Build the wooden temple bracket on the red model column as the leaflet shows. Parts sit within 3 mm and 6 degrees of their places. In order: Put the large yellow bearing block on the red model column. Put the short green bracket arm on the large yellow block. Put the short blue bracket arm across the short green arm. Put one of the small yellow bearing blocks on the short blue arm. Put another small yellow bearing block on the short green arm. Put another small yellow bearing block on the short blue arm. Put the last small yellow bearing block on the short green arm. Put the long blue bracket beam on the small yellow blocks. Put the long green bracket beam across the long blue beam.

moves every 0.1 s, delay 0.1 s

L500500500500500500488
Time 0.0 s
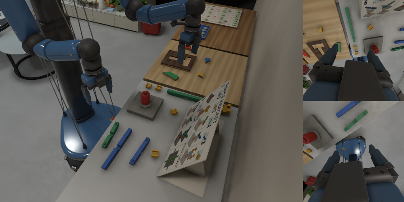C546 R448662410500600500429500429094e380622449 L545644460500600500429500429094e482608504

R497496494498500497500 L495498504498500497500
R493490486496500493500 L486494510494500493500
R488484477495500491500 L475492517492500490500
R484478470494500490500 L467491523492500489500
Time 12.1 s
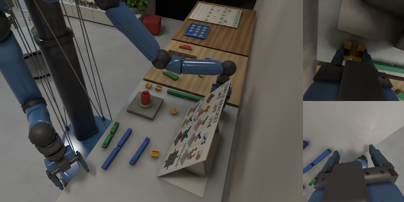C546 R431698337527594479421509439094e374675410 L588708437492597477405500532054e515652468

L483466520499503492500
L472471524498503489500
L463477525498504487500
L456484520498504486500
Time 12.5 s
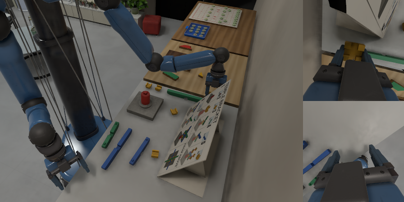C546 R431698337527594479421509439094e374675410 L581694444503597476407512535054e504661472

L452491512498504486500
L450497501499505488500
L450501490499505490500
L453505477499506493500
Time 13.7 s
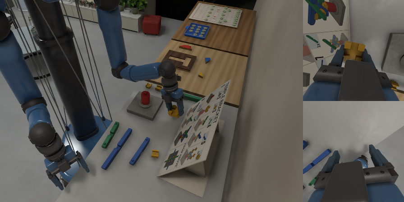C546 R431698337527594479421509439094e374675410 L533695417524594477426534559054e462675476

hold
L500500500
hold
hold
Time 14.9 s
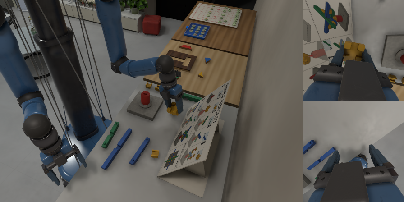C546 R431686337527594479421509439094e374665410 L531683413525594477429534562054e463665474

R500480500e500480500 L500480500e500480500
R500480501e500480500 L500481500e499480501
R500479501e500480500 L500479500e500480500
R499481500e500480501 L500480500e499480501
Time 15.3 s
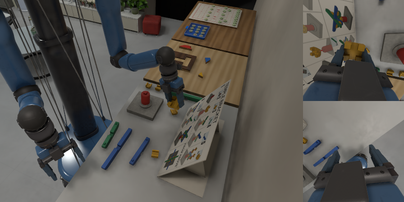C546 R431676337527594479421509439094e374656409 L531674413525594477429534562054e463656474

R499480500e500480500 L500480500e499480501
R500479500e500480500 L500479500e500480500
R500480500e500480500 L500479500e499480500
R500480500e500480500 L500480500e499480501
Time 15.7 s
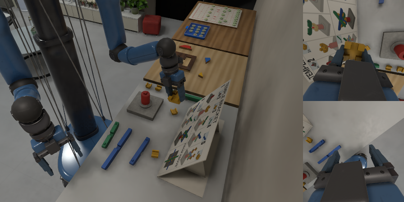C546 R431667337527594479421509439094e374647409 L531664413525594477429534562054e463647474

R500480500e500480500 L500479500e499480501
R500479500e500480500 L500479500e500480500
R500481500e500480501 L500481500e499480501
R500480500e500480500 L500480500e499480501
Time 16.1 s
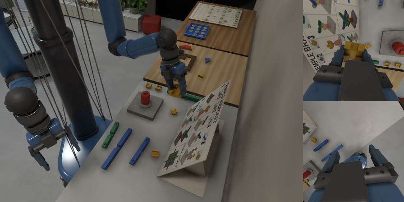C546 R431658337527594479421509439094e374638409 L531655413525594477429534562054e463638474

R500479501e500480500 L499478500e499480500
R500479500e500480500 L500479500e500480500
R500480500e500480500 L500480500e499480501
R500480500e500480500 L500480500e499480501
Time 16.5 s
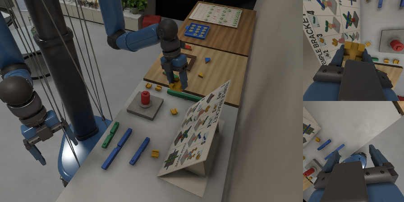C546 R431649337527594479421509439094e374629409 L531646413525594477429534562054e463629474

R500481500e500480501 L500480500e499480501
R499484500e499480502 L500483501e498480502
R499488501e498482503 L500488501e497483503
R500493501e499490502 L499494500e498490502
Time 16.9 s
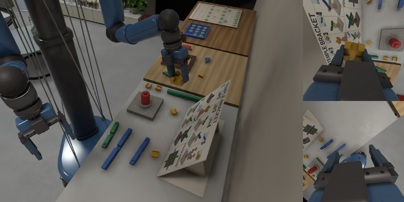C546 R431642337527594479421509439094e374620410 L531638413525594477429534562054e463620474

hold
L500499500
hold
hold
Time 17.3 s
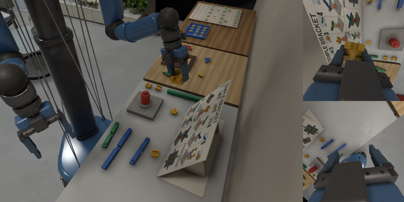C546 R431641337527594479421509439094e373617410 L531638413525594477429534562054e462617475

hold
B500500502
B500499509
B500498521
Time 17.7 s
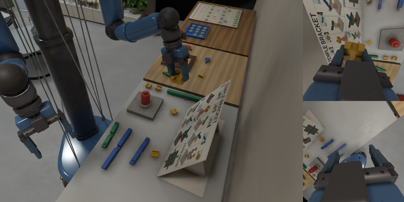C546 R431641337527594479421509439094e374617410 L531638414525594478429534562054e462617475

B501497533
B501496544
B501494553
B501494561
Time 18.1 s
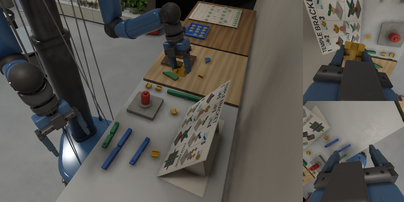C546 R445641340529594482429509430094e378617407 L535638428528594481422534553054e460617480

B501494568
B502493573
B502492575
B501493575
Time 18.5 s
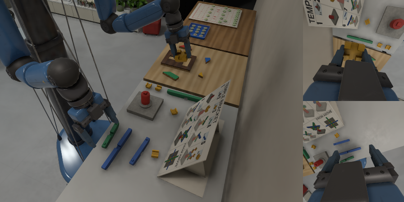C546 R468641351533594489445509417094e389617401 L538638455531594487413534535054e454617490

B501493573
B502493569
B502494564
B501495556
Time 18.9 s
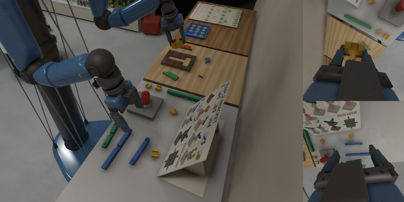C546 R490641366534594496465509407094e401617398 L535638483533594494407534515054e445617498

B500496547
B500497537
B501498525
B500498513
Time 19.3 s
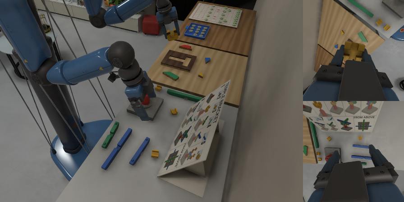C546 R501641378534594501478509403094e410617397 L530638500534594499406534502054e438617503

hold
hold
hold
hold
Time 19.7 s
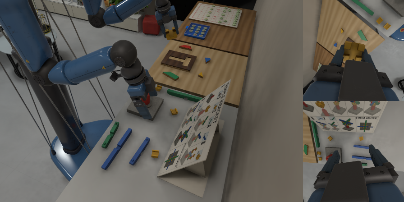C546 R502641379534594502479509403094e411617397 L529638502534594499406534501054e437617504

hold
L494507491499503503500
L487515479499506506500
L481521470499507507500
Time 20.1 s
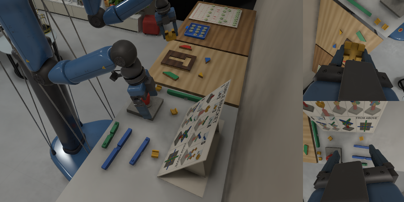C546 R502641379534594501479509403094e411617397 L528639500532595498405532503054e437617504

L478524465498507507500
L477526463498507507500
L478527464498507507500
L478527463497507507500
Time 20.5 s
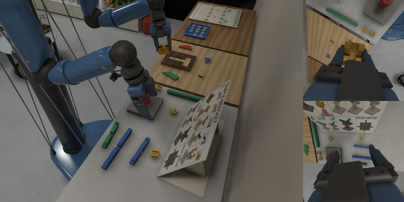C546 R502641379534594502479509403094e411617397 L518651483520598493403521514054e432617503

L478527462497507507500
L478526462497507506500
L477526462497507506500
L477526462497507506500
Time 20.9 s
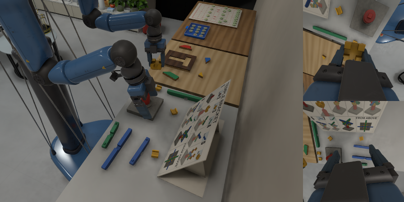C546 R502641379534594501479509403094e411617397 L509663466509599487404512523054e430617503

L478525462496507506500
L479524464496507507500
L481522468496507506500
L486517475496507506500
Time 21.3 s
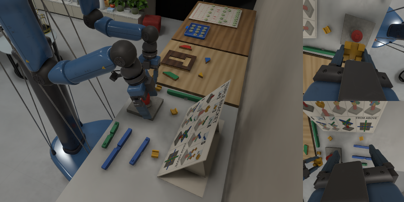C546 R502641379534594501479509403094e411617397 L499675449498598482406504534054e432617502

L490512482496507505500
L494506491497504503500
hold
hold
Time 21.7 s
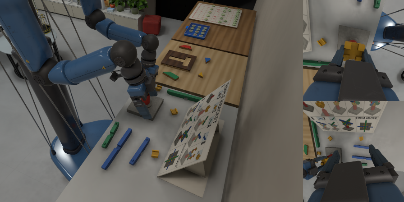C546 R502641379534594502479509403094e411617397 L495680443490597478409500541054e434617500

hold
hold
L501501500
L501503500500500501500
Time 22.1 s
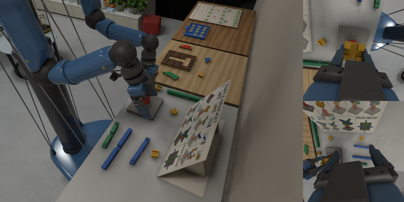C546 R502641379534594502479509403094e411617397 L495680443490597478409500540054e434617500

L501505500
L501505500
L500505500
L499505500
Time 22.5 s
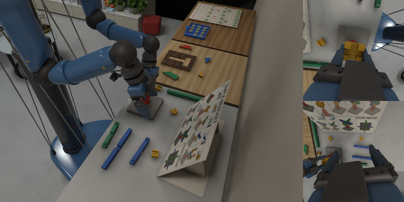C546 R502641379534594502479509403094e411617397 L496682443489597478409499541054e435617499

L500506500
L500506500
L501504500
L500501500
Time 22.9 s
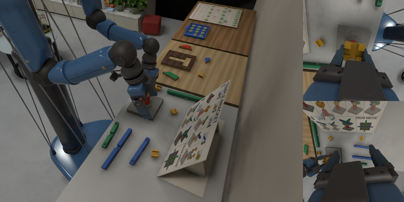C546 R502641379534594502479509403094e411617397 L496684443489597478409499541054e435617499

hold
hold
R500500500500500500460 L500501500500500500516
R500500500500500500460
R500500500500500500460
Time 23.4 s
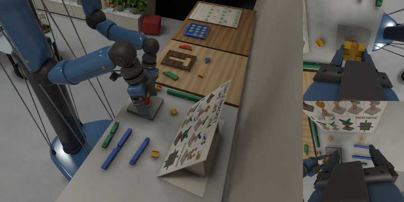C546 R502641379534594502479509403094e411617397 L496684443490597478409500540054e435617499

R500500500500500500460
R500500500500500500471
L500499500
R500499500
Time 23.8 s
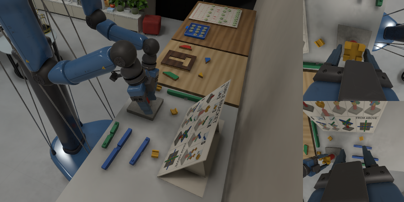C546 R502641379534594502479509403054e411617397 L496684443490597478409499541070e435617499

hold
hold
R500500500
R499502500499498500500 L500497500
R494507502497492502500 L500484500
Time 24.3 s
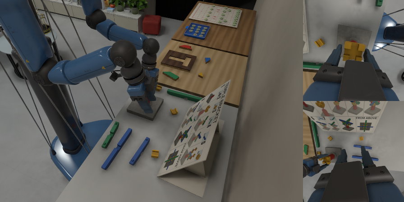C546 R502640379534594502479509403046e411617397 L496684443490597478409500540070e435617499

R489513504496487504500 L501474503501499500500
R484519506495484504500 L506477516503492501500
R480524507494483504500 L511485528505486501500
R479527508495483504500 L513489534506484501500
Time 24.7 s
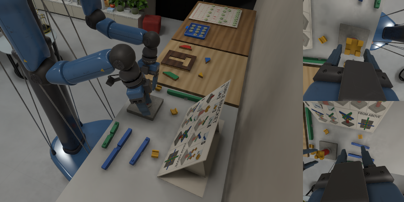C546 R498646380530595502497503400046e407617398 L497676446490597479407498535070e435617500

R479528508495484504500 L514489536506483501500
R478528508495484504500 L514489537506483500500
R477528508496483504500 L514489537507483500500
R478527508497483504500 L513489537507483500500
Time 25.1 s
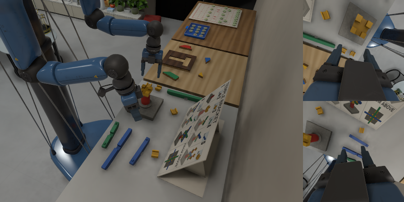C546 R488659383524597501522495403046e398617400 L503671462494599486401495510070e433617502

R478527508497484504500 L514489537506483499500
R479528508497484504500 L512490533506483499500
R479528508497483504500 L511491528506483499500
R478528508497483504500 L509493522505483498500
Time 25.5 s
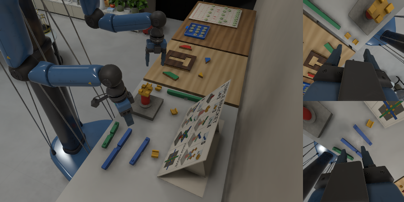C546 R478671387518598501547492412046e390616402 L508666478497600494402496483070e433617503

R478528508497483504500 L506495516505485498500
R478528508498483504500 L503498508503492499500
R479527508498483504500 L501499502501498499500
R479527508498483504500
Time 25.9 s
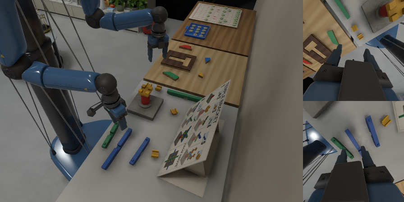C546 R469684390511599501569493428046e384615402 L511664485500600499407499463070e434617503

R480526507499484504500
R482523506499483504500
R485519506499483504500
R488515505499483504500
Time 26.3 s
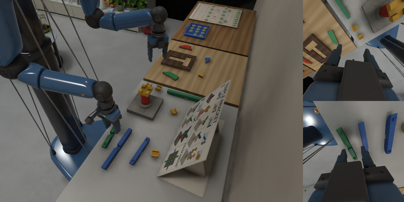C546 R460696393505600500586496449046e381615402 L511664485500600500407500463070e434617503

R491511503500485503500
R495505501500491502500
hold
hold
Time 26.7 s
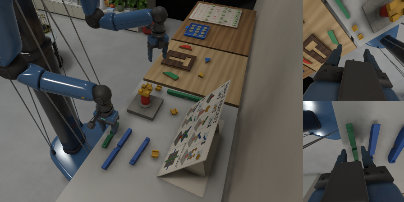C546 R456701394500600500595500468046e381615401 L511664485500600500407500463070e434617503

R502509501
R502518501
R501518500
R501513500
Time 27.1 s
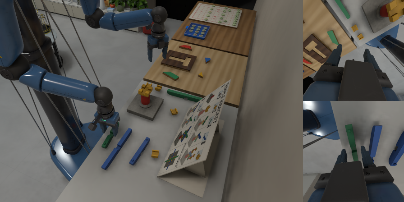C546 R456705395500600500595500468046e383615401 L511664485500600500407500463070e434617503

R500507500
hold
hold
hold
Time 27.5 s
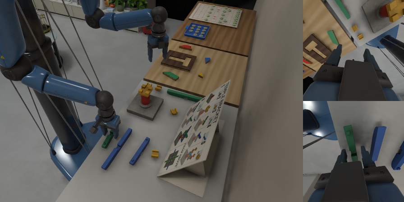C546 R456708395500600500595500468046e384615401 L511664485500600500407500463070e434617503

R500500500500500500463
hold
hold
hold
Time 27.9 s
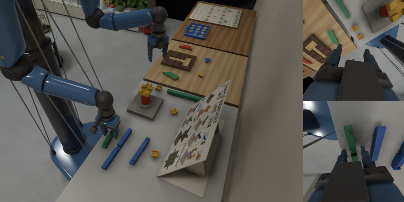C546 R456708395500600500595500468037e384615401 L511664485500600500407500463070e434617503

hold
hold
hold
hold
R500494500
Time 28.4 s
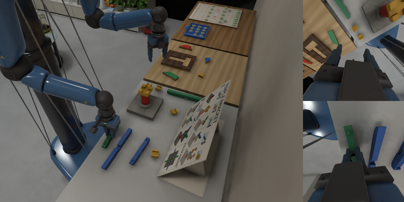C546 R456708395500600500595500468017e384615401 L511664485500600500407500463070e434617503

R500483500
R505474506
R513469516
R518467522500501500500
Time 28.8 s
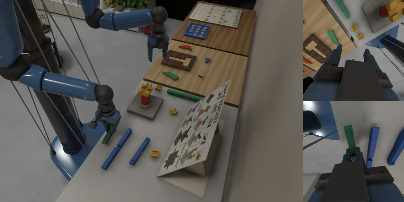C546 R458700397500600500595500468017e382615400 L511664485500600500407500463070e434617503

R520465525501502500500
R521464527501502501500
R521464527
R521465528500501500500
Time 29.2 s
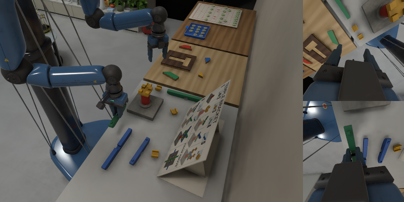C546 R466684408500600500594500466017e387616397 L511664485500600500407500463070e434617503

R522467530501502500500
R524471532501502500500
R526475533500502500500
R529482534
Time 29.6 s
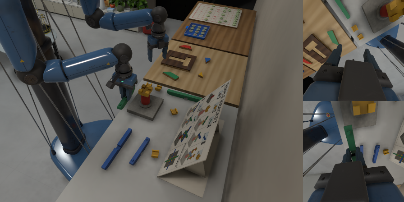C546 R476670422500600500593500463017e398617398 L511664485500600500407500463070e434617503

R532490535501501500500
R532499533501502500500
R530508530
R524513523500501500500
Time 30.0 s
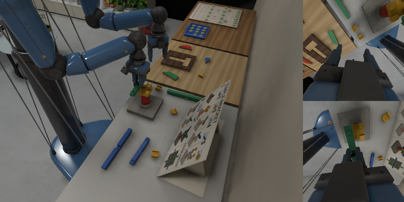C546 R490668437500600500592500461017e415617404 L511664485500600500407500463070e434617503

R516515515500502500500
R509511508
R503505503
R500501500
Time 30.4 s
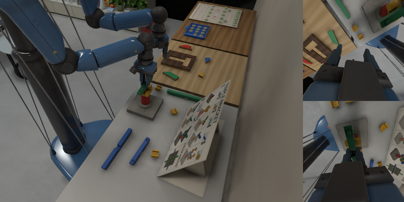C546 R496673444499600500591500459017e424615409 L511664485500600500407500463070e434617503

hold
hold
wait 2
R500501499
R500503498
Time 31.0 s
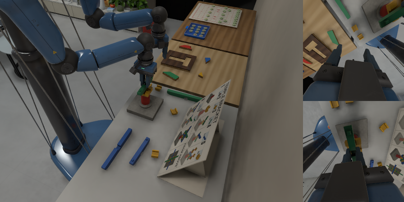C546 R496673444500600500591500459017e424615409 L511664485500600500407500463070e434617503

R500505498
R500505499
R500505500
R500505500
